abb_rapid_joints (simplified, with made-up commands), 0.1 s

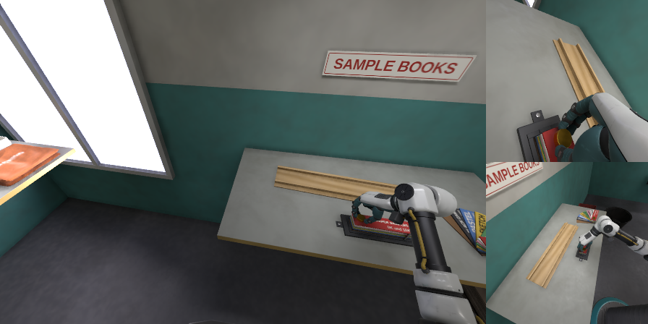R joints 26 30 86 51 -83 -36, 534 -357 67, 0 0 -100, 80 61 0, 19, tips 14 31 124, 24 64 125, 7 65 125, -9 41 58, -21 41 52. Torso joints 409. Base. Camera 80 7 662, 76 11 -64, 14 -99 0
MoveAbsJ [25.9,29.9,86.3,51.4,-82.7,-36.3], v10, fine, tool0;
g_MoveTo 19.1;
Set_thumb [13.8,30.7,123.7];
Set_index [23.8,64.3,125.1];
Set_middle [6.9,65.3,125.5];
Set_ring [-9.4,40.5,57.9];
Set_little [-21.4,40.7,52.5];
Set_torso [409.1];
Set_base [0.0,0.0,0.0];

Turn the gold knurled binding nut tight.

MoveAbsJ [20.4,25.8,94.5,32.3,-77.7,-9.7], v800, fine, tool0;
g_MoveTo 4.3;
Set_thumb [18.9,61.4,110.6];
Set_index [21.1,48.5,119.8];
Set_middle [5.1,48.0,118.1];
Set_ring [-10.4,41.5,56.9];
Set_little [-21.4,41.7,51.4];
Set_base [0.0,0.1,0.0];
